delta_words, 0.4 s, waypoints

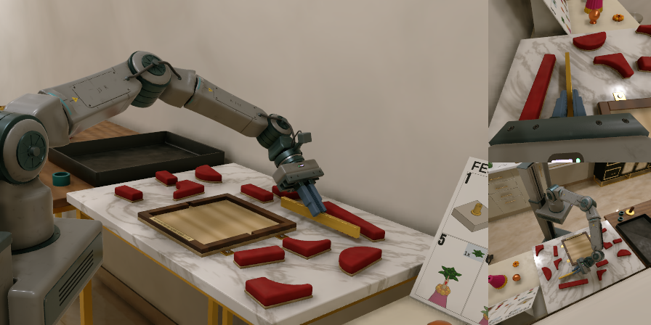R 185 474 1334, 46 67 -59, -78 0 -62, 10. Base. Camera 515, 1 27 96, 100 -4 0

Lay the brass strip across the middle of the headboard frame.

R left 81 up 34 near 2 tipaway 0 close 4
